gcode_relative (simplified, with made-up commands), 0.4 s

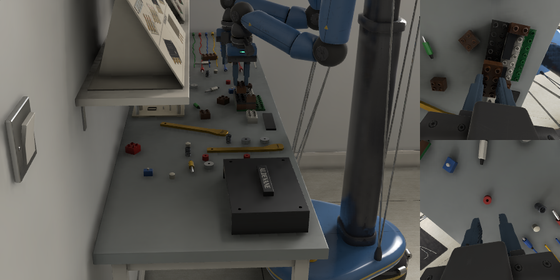R 333 -287 860, 0 8 -100, 84 -54 -4, 31. L 323 -17 877, 0 -3 -100, -100 1 0, 24. Base. Camera 531 1786 1505, -5 -91 -42, -100 6 -1

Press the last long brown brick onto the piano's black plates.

T1 G91 G1 X26.1 Y-113.2 Z-9.6 A-1.6 B0.6 C-18.8 S31.3
T2 G91 G1 X-0.3 Y-0.6 Z-4.1 A0.0 B-0.1 C-0.4 S14.3
